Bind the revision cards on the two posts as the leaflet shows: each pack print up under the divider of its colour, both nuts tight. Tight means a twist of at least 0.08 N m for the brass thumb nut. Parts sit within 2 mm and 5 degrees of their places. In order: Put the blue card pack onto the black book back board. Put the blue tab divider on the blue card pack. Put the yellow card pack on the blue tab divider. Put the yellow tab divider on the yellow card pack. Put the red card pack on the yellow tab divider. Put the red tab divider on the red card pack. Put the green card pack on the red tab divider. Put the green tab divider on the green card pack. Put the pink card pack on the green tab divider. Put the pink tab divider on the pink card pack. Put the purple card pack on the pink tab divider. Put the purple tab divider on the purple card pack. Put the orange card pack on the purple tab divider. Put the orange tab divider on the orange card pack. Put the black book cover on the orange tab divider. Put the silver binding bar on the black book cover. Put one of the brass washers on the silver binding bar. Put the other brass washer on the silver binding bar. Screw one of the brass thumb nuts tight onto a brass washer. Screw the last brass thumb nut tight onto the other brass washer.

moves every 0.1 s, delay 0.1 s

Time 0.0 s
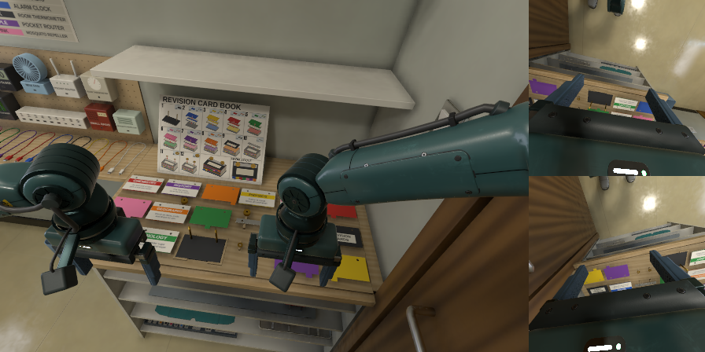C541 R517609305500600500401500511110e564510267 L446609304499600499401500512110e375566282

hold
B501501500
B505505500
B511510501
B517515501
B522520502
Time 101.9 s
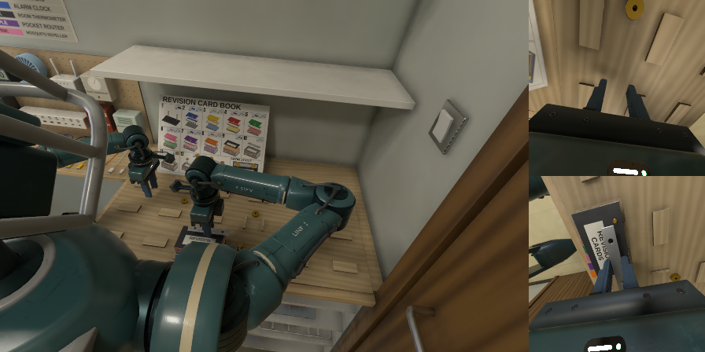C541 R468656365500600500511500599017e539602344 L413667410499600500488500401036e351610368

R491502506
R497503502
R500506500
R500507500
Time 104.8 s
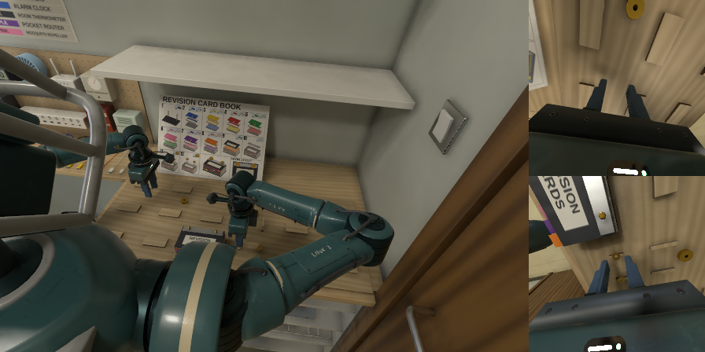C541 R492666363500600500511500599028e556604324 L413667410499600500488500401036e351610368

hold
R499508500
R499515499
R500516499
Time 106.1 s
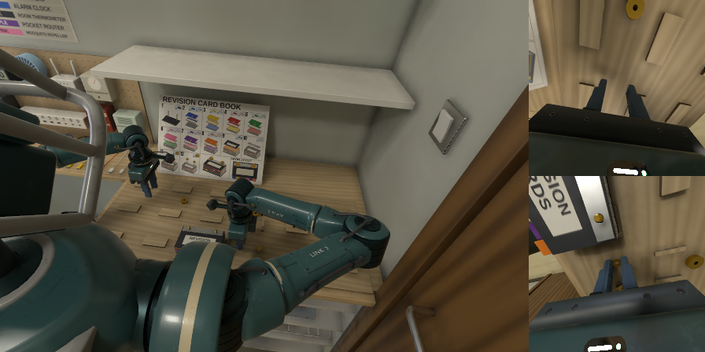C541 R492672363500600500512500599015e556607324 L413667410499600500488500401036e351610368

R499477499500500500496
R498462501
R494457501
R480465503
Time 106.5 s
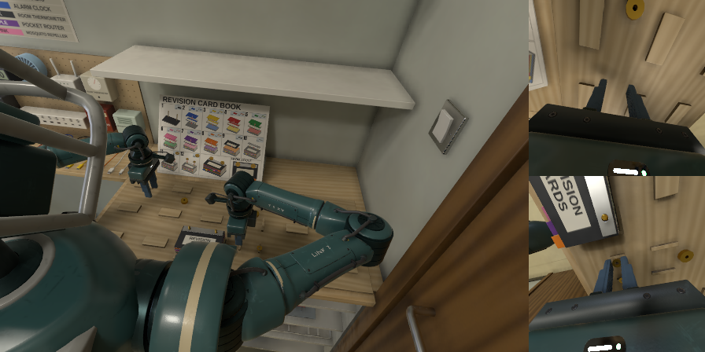C541 R492661363500600501512500599015e556602325 L413667410499600500488500401036e351610368

R465479506e479491533
R454491508
R449497509
R448500508
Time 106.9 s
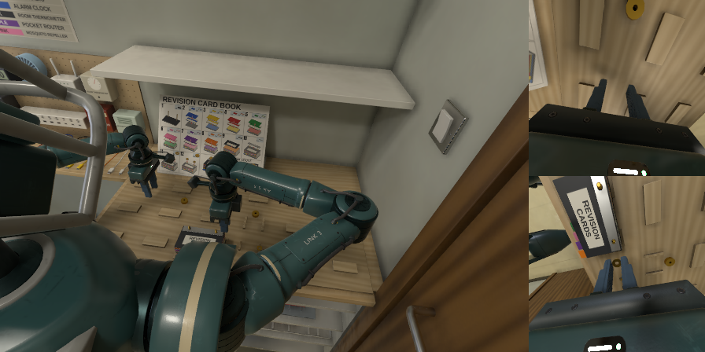C541 R476653365500600500511500599015e544600340 L413667410499600500488500401036e351610368

R451501507
R463502505
R477502504
R490502502
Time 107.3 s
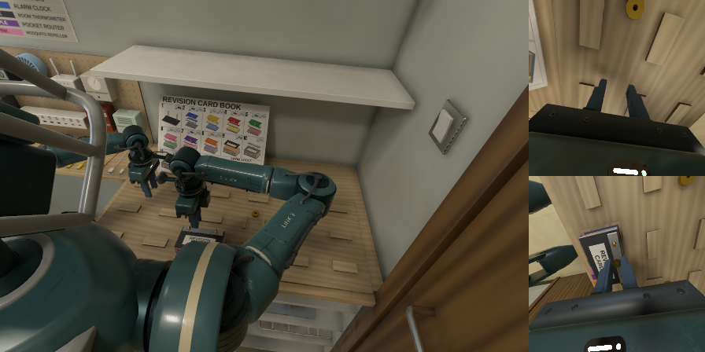C541 R458653368500600500512500599015e531601351 L413667410499600500488500401036e351610368

R497501501500500500500
hold
hold
R498504500
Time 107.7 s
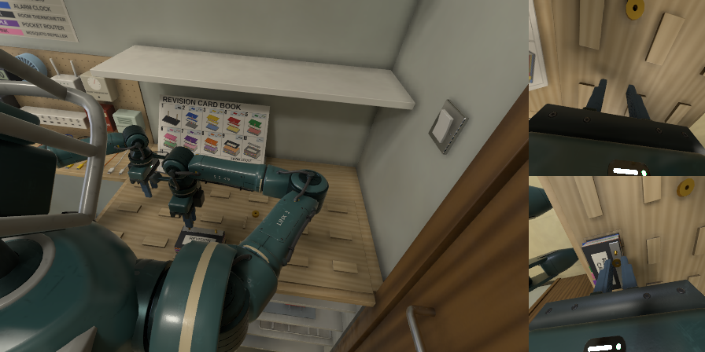C541 R457653368500600500512500599015e530602351 L413667410499600500488500401036e351610368

R496507500
R495508500
R496506501
R497505501
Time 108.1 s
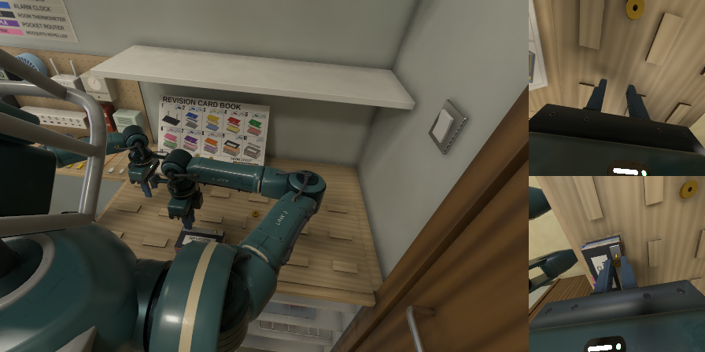C541 R455656368500600500512500599015e528603352 L413667410499600500488500401036e351610368

R499504500
R500506500
R501507500
R500505500
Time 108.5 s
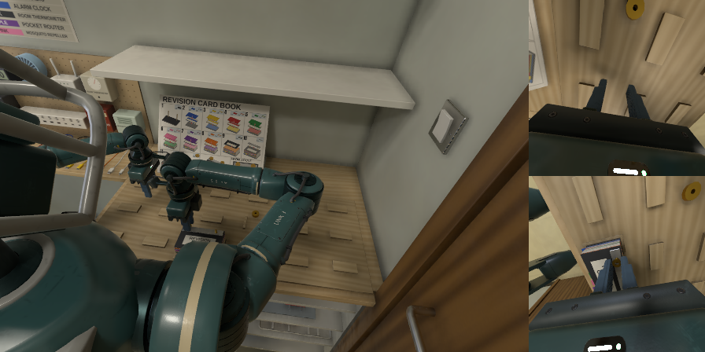C541 R455658368500600500511500599015e528604352 L413667410499600500488500401036e351610368

R500502500
hold
hold
R500503500
R500505500500500500511
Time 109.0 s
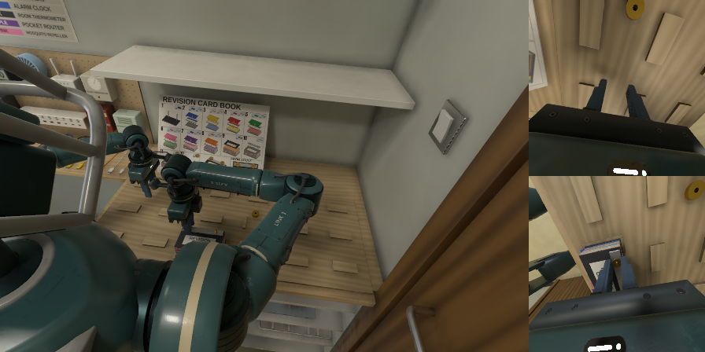C541 R455659368500600500512500599015e528605352 L413667410499600500488500401036e351610368

R500504500
hold
hold
R500498500 L501500500
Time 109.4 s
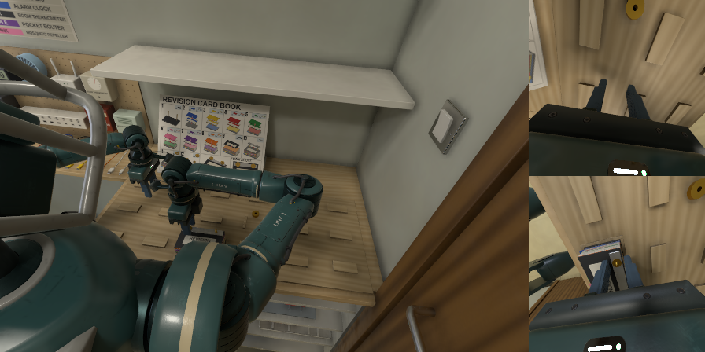C541 R455661368500600500512500599026e528605352 L413667410499600500488500401036e351610368

R502491500 L504497499
R508483499 L510494498
R527483496 L524494497
R546488492 L535497496
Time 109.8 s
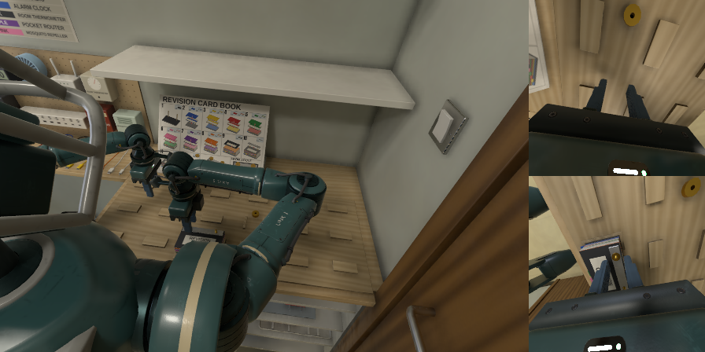C541 R459655368500600500511500599026e532603349 L418665409499600500488500401036e355609369

R559495491e547491460 L539500495
R563500490 L534502495
R564507490 L522504496
R563514490 L512506498
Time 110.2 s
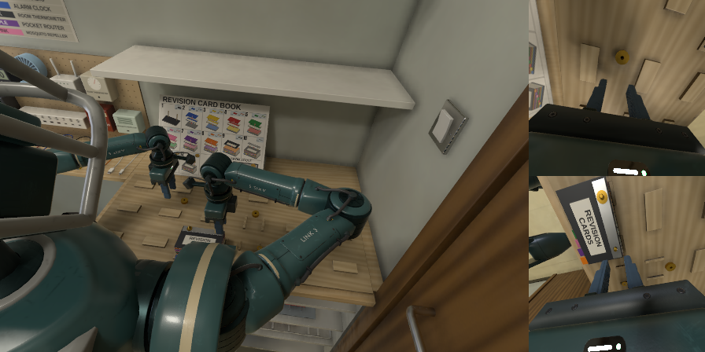C541 R485655364500600500512500599026e552601330 L432666408499600500488500401036e366610372

R557520490
R548523492
R533521495500500500500
R518516497
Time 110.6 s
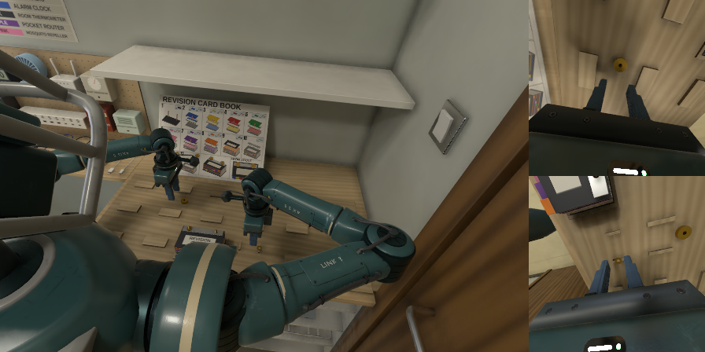C541 R506664361500600500511500599026e562602312 L433667407499600500488500401036e367610372

R506509499
hold
L501500500
R500500500
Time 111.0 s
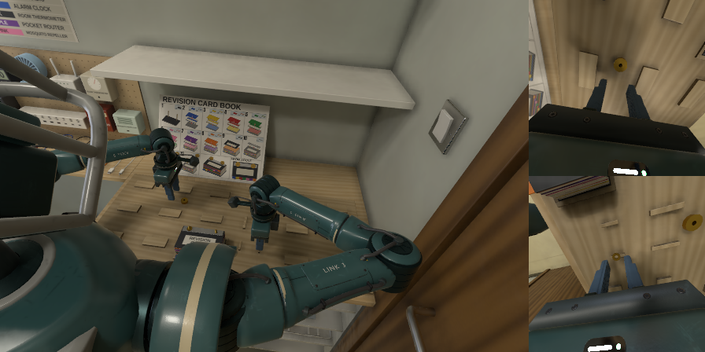C541 R507666361500600500511500599026e562603311 L433667408499600500488500401036e367610372

R500501500
R500507500
R499514500
R499515500
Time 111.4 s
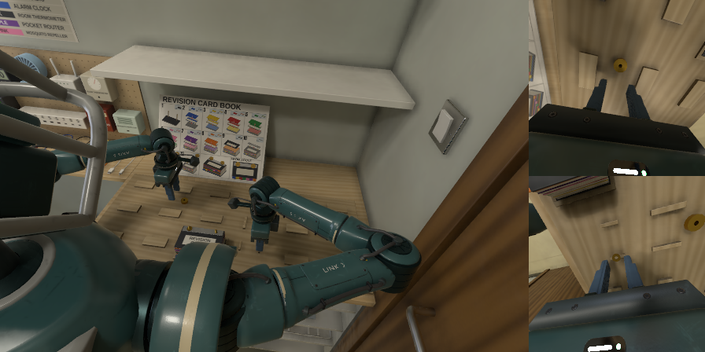C541 R507669361500600500511500599026e562604311 L433667408499600500488500401036e367610372

R499512499
R500506499
R500502500
hold
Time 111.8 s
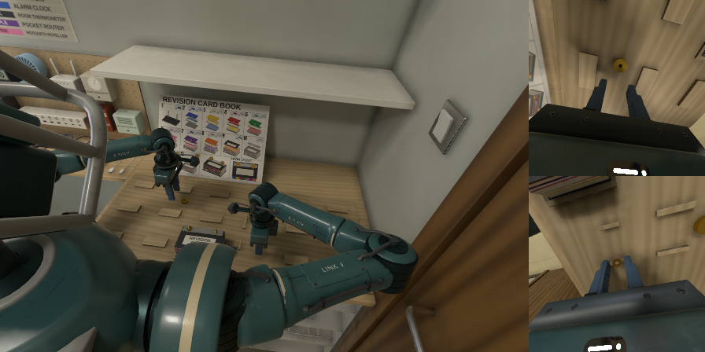C541 R507672361500600500511500599026e562605311 L433667407499600500488500401036e367610372

R500501500500500500486
hold
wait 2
R500500500
R499491501499500500496
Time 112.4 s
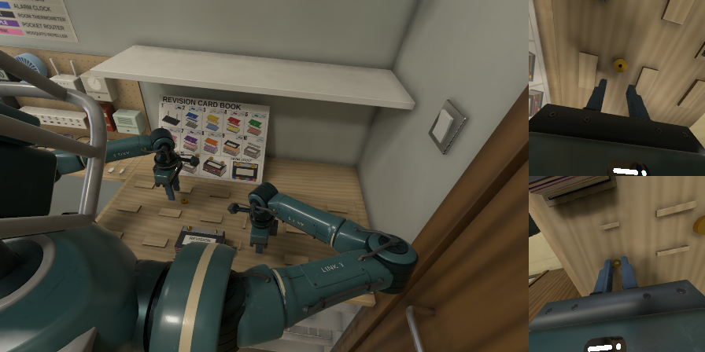C541 R507672361500600500511500599015e562605311 L433667407499600500488500401036e367610372

R496480501
R484471503500500500500e496490513
R472467505
R462470507
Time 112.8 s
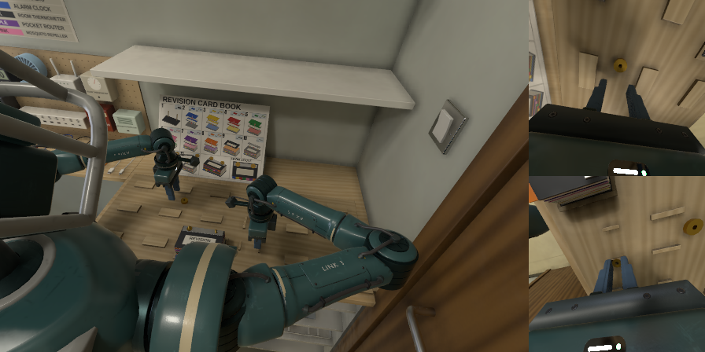C541 R502663362500600500511500599015e560601316 L433667407499600500488500401036e367610372

R456475508
R455482508
R457490507
R467497506
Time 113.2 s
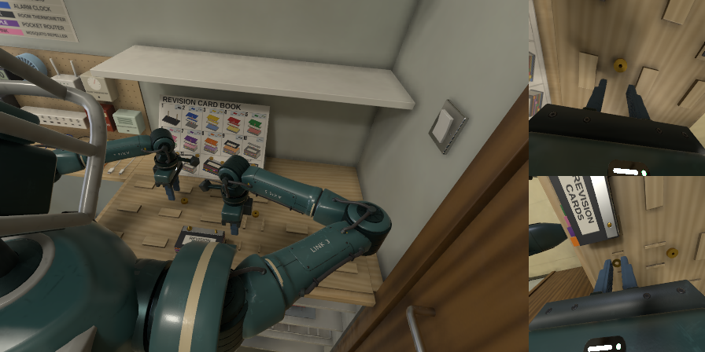C541 R484654364500600500512500599015e550601333 L433667407499600500488500401036e367610372

R479501504
R491502502 L500500500
R497501500
hold
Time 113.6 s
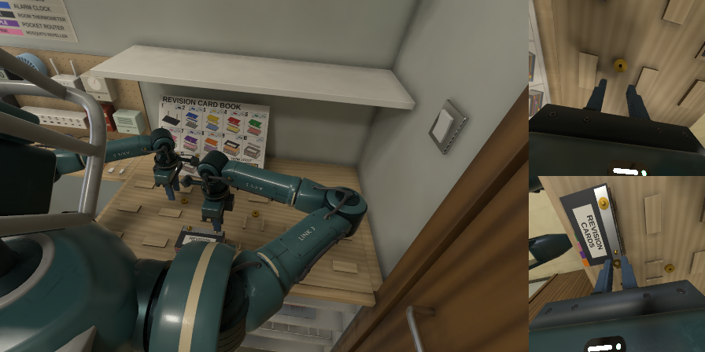C541 R477654366500600500512500599015e546601338 L433667408499600500488500401036e367610372

hold
R498503501
R495507501
R495508501
R496507501
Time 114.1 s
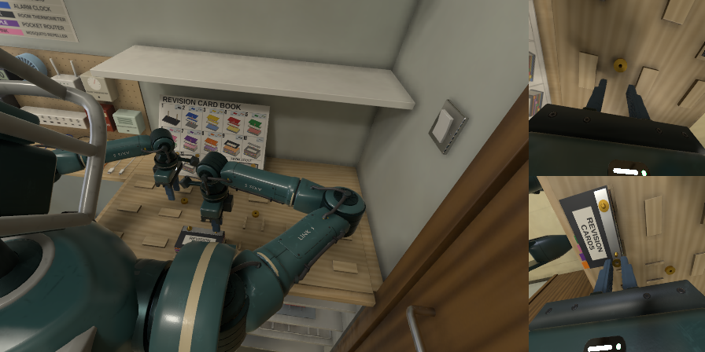C541 R475655366500600500512500599015e545602339 L433667408499600500488500401036e367610372

R498505500
R499504500
R500506500
R500508500e500500500
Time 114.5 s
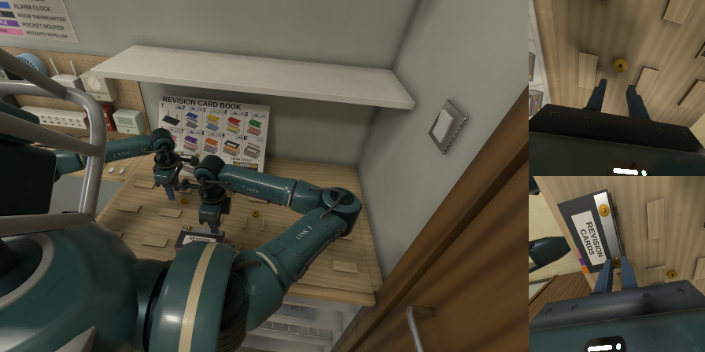C541 R474657366500600500512500599015e545603339 L433667408499600500488500401036e367610372

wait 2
R500500500
hold
R500501500
R500503500
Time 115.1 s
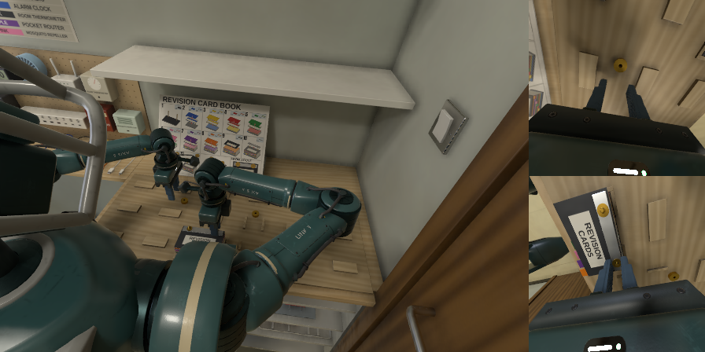C541 R474659366500600500512500599015e545603339 L433667408499600500488500401036e367610372

R500505500500500500511
R500504500
hold
hold
